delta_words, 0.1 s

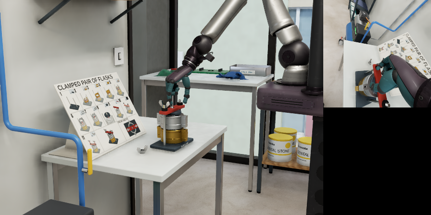R 60 293 1534, 0 100 1, -90 0 -44, 29, tips 15 15 124, 14 75 125, 6 44 74, -10 40 66, -22 39 59. Camera 482, 0 20 98, 100 0 0

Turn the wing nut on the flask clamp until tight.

R left 16 down 1 near 18 ccw 3 close 1t500500500i501499500m500500500r500499500l500499500
